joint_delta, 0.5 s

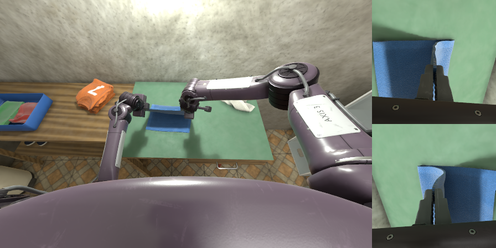R joints 81 9 -115 76 -53 -29 70, 578 -22 137, 47 -4 -88, -88 7 -47, 2. L joints 9 5 1 88 -22 -69 -74, 593 229 132, 46 -4 -89, 88 -8 46, 3. Torso joints 844. Base. Head 0 60. Camera 123 1 778, 50 0 -87, 0 -100 0

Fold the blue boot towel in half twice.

R454484506458492547485498 L500491511457489462493497 B500500500 E500500
